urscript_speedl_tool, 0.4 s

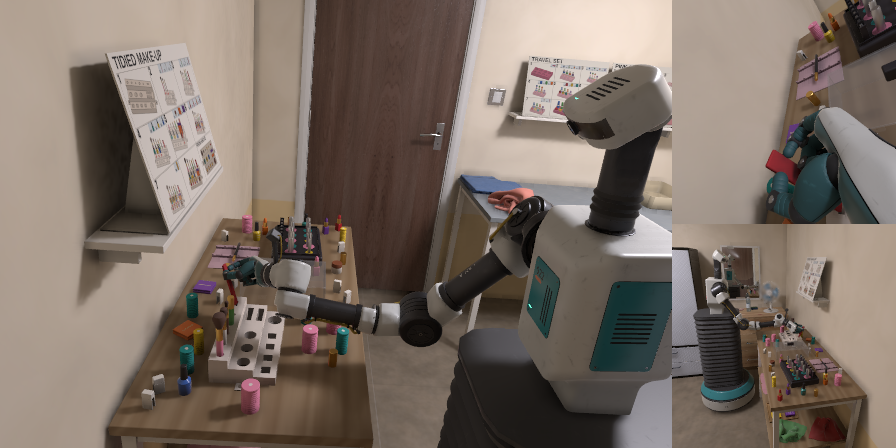R -241 611 1073, -95 30 -2, 4 18 98, 9, tips 18 29 107, 18 62 108, 7 44 66, -10 41 59, -22 41 54. Base. Camera 751, 3 39 92, 100 -8 0

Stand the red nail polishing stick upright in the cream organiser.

speedl(in_tool([-0.017, -0.021, -0.038, 0.04, -0.08, -0.19]), a=5)
rq_move(239)
set_thumb([0.000, 0.000, 0.000])
set_index([0.000, 0.000, 0.000])
set_middle([0.000, 0.000, 0.000])
set_ring([0.000, 0.000, 0.000])
set_little([0.000, 0.000, 0.000])
set_base([0.000, 0.000, 0.000])
